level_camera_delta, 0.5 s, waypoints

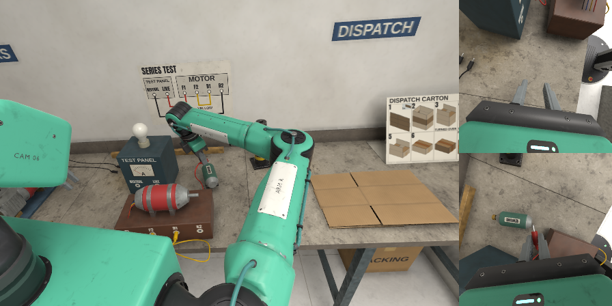R -131 531 718, 22 97 14, 53 0 -85, 12. L -633 576 674, 42 91 1, 2 0 -100, 34. Base. Camera 720, -4 57 82, 100 6 0

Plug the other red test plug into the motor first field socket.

R326446449500450500489 L500500500 B500500500
